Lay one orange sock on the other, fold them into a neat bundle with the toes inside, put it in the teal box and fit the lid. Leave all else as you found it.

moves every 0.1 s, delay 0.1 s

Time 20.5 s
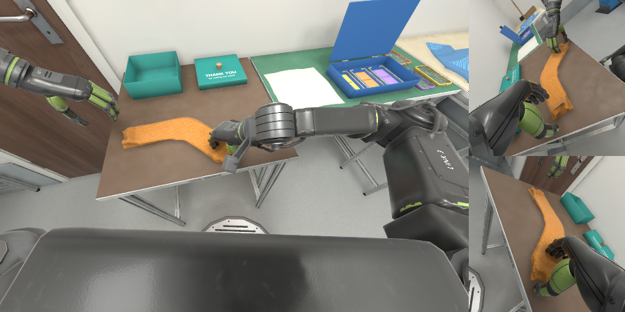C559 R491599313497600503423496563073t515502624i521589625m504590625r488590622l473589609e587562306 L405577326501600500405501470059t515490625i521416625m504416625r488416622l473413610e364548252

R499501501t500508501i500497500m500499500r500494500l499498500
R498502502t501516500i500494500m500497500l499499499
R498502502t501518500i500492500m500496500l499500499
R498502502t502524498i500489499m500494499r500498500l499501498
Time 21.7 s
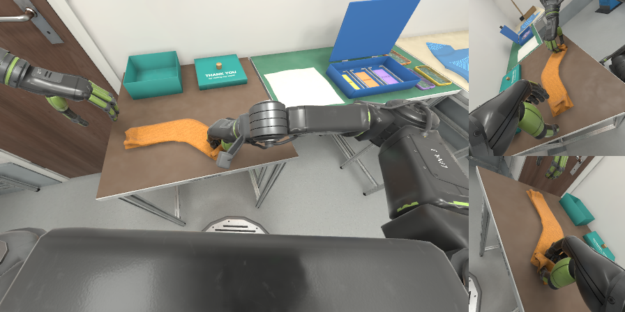C559 R488600315496600504423495563016t516536621i521565624m504569624r488568622l473570609e585562307 L405577326501600500405501470059t515490625i521416625m504416625r488416622l473413610e364548252

R499503502t500498501i500500501r500497500
R499503501t501507498i500496500m500497500r500497500l500497500
R498503501t501512496i500495499m500497500
R498502502t501516495i500493499m500496500r500498500l500498500
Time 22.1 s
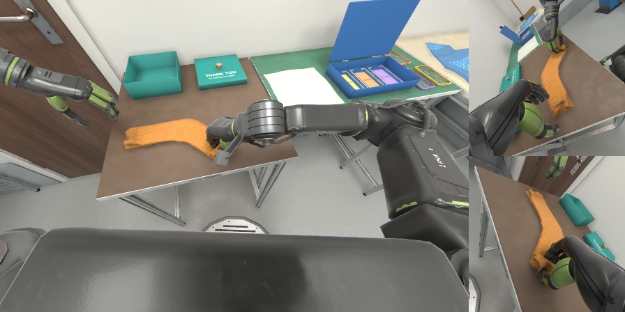C559 R487600316496600504423495563014t516534622i521561624m504565624r488563622l472565609e584562307 L405577326501600500405501470059t515490625i521416625m504416625r488416622l473413610e364548252

R499502502t501512496i500494499m500496500r500498500l500498500
R499503501t501511496i500494498m500497500r500497500l500497500
R499503501t501512496i500493498m500497500r500497500l500497500
R498503502i500492498m500497500l500497500
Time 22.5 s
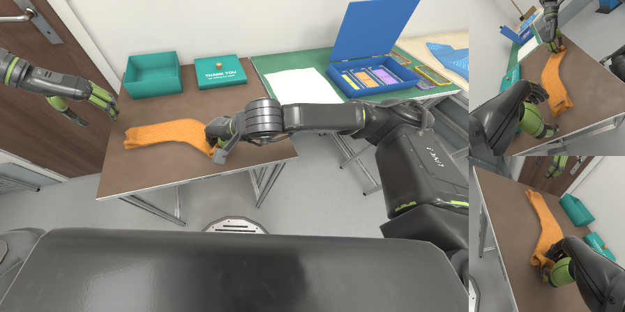C559 R486600317496600504423495563004t516540621i521558623m504560623r488560622l472562609e583562308 L405577326501600500405501470059t515490625i521416625m504416625r488416622l473413610e364548252

R498502502t501513495m500497500r500498500
R499503502i499491498m500496500r500498500l500498500
R499503502t501514494i499491497r500498500
R499503502t501515494i499490497r500498500l500498500
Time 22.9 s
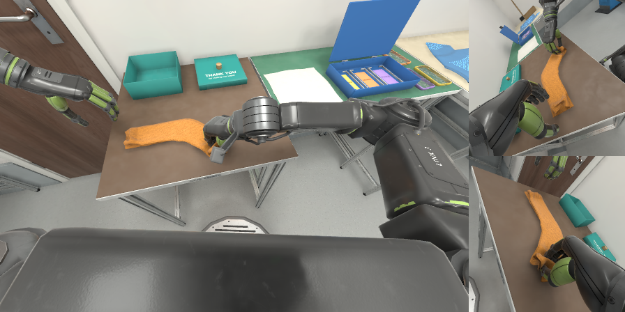C559 R485600318496600504423495563003t517540621i521558624m504558624r488557621l472559609e582562308 L405577326501600500405501470059t515490625i521416625m504416625r488416622l473413610e364548252

R499503502m501496499
R499502501t501516494r500499500l500498500
Ri500490497r500499500
hold
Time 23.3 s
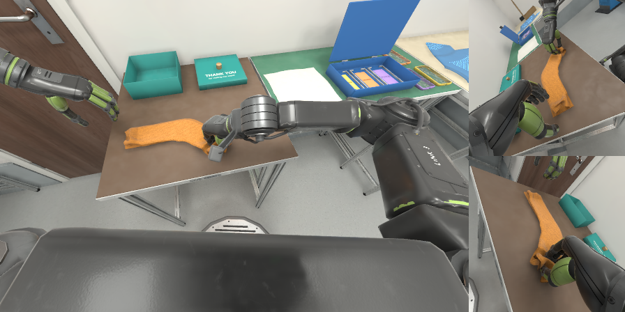C559 R484599318496600504423495563002t516540622i520558624m504557624r488555621l472557609e581562309 L405577326501600500405501470059t515490625i521416625m504416625r488416622l473413610e364548252

Rt501517493i500489496m500496498r500499500
Ri500488496r500499500l500499500
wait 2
R499495501499500499500m500495499r500499500
R497490502498499498500
R496484504498499498500t501518493m500495498
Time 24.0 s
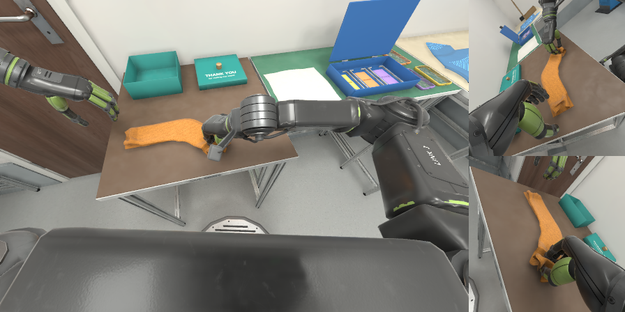C559 R484599319497600503423496563002t517540622i521558625m504557624r488554622l472555609e580561309 L405577326501600500405501470059t515490625i521416625m504416625r488416622l473413610e364548252

R495481504498498497500i499487495m500495498r500499500l501499500
R496482503m500494498 L501498499
R497486502499499498500t501518492
R499492500t501519492r500499500l500499500
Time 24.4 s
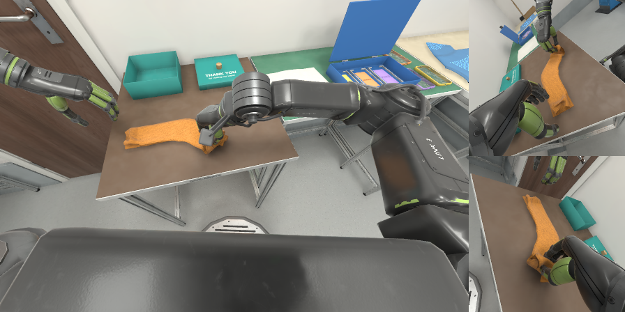C559 R482592320500600500421500562002t517541623i521558625m504557625r488553622l473555609e577556311 L405577326501600500405501470059t515490625i521416625m504416625r488416622l473413610e365548252

hold
Ri499486495
hold
R500498501
R495491504498498497500m501493497r500499500l500499500
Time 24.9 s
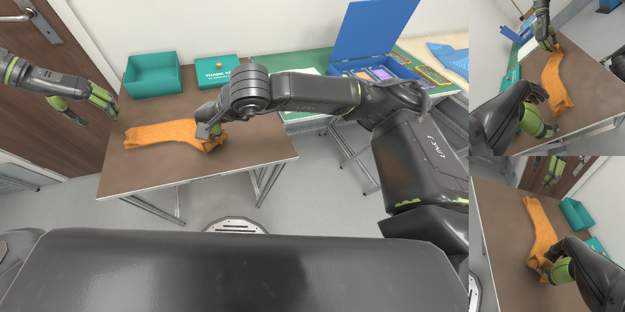C559 R482590320502600499421502561002t517540623i521558625m504557625r488552622l473554609e576554311 L405577326501600500405501470059t515490625i521416625m504416625r488416622l473413610e365548252

R487484509495496494500
R478486513493495490500
R473493516492493488500t501520492
R475502515492493488500
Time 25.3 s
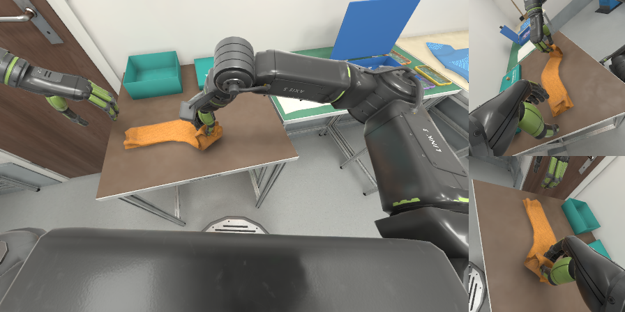C559 R476586324510599493419512557002t517540623i522558625m504556625r488551622l472553609e567549314 L405577326501600500405501470059t515490625i521416625m504416625r488416622l473413610e364548252

R479510513494494490500
R485514510496496492500
R489515506497497495500e477500499
R492512504500498499500t500515494i499489496m500495498r500501500l500501500e490497499
